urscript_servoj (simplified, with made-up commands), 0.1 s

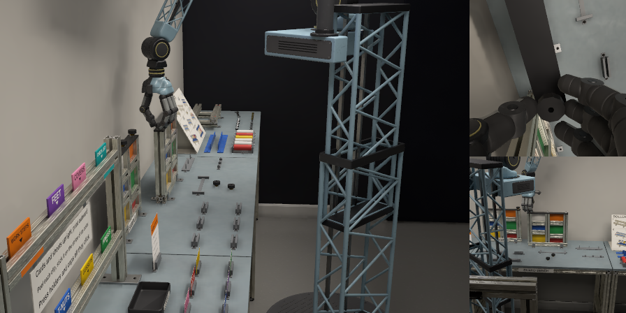R joints -17 63 31 103 -59 33 -120, 550 416 1106, 0 -1 -100, -90 -45 0, 28, tips 0 -23 176, 30 20 178, 0 28 179, -30 20 178. Torso joints 925. Base. Camera -1246 1717 1621, 70 -66 -28, -69 -73 1
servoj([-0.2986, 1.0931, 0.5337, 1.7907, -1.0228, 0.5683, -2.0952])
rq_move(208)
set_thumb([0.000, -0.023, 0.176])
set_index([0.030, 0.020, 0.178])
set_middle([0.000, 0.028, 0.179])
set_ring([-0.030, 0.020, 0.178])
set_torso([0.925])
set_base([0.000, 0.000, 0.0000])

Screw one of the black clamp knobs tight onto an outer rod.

servoj([-0.3069, 1.0871, 0.5198, 1.7930, -1.0063, 0.5582, -2.0366])
rq_move(238)
set_thumb([0.000, 0.000, 0.164])
set_index([0.030, 0.010, 0.173])
set_middle([0.000, 0.009, 0.172])
set_ring([-0.030, 0.010, 0.173])
set_base([0.000, 0.000, -0.0003])
